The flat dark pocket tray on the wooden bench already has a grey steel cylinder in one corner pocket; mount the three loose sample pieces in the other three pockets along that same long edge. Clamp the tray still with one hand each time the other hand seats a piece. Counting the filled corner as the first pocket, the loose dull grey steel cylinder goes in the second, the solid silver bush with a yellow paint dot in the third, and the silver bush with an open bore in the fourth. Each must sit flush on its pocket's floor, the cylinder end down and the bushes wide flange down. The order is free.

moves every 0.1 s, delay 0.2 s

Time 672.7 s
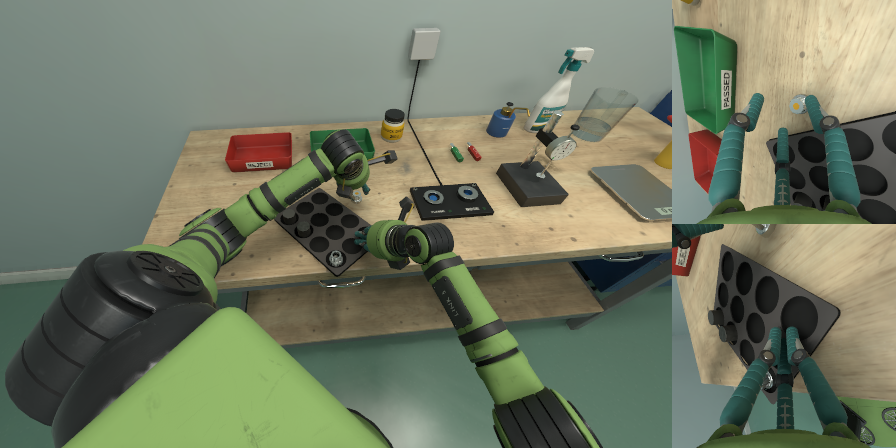C549 R515635357457570558590535525009e560601258 L514626395519582554568528433055e447598328

L501511503
L500505502
hold
hold
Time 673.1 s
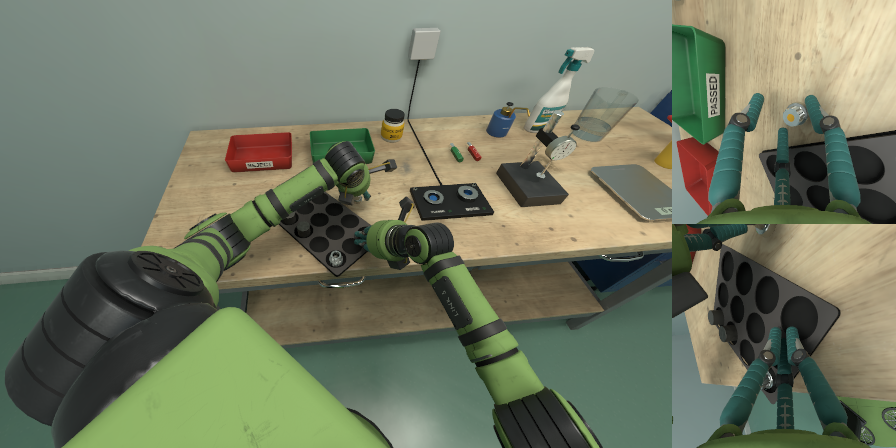C549 R515635357457570558590535525009e560601258 L515632396519582554568528433055e448599327

hold
L500501501500500501460
L500501501500500501460
L500501501500500500460
L500501501500500500464
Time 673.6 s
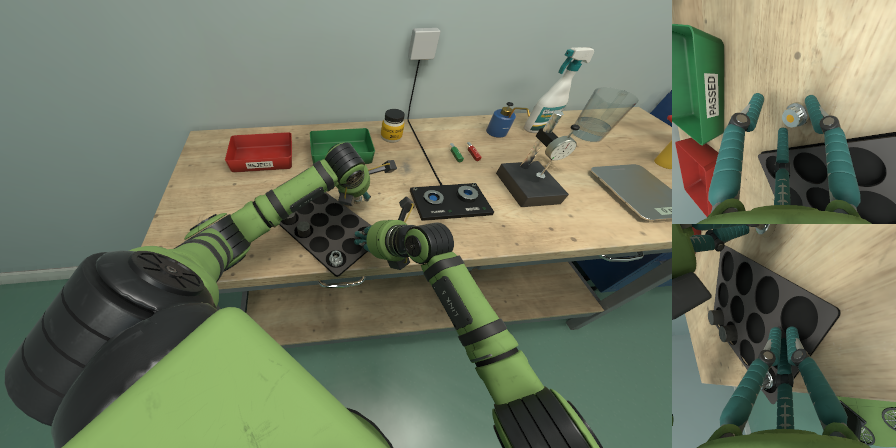C549 R515635357457570558590535525009e560601258 L515632396519582554568528433053e448599327

hold
hold
L500495501
L500485501
L496474495500504500500
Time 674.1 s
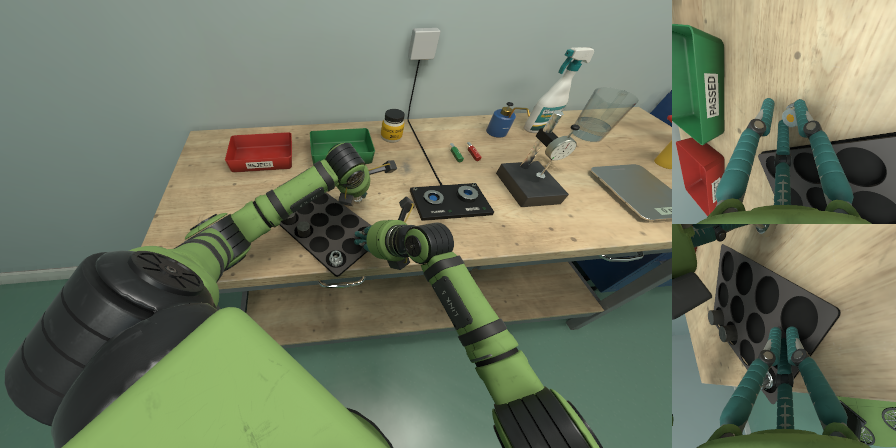C549 R515635357457570558590535525009e560601258 L515632396519582554568529433028e448599327

L489467483500509500500
L480470469500515500500e459490494
L473479456500520500500
L467488447499523500500
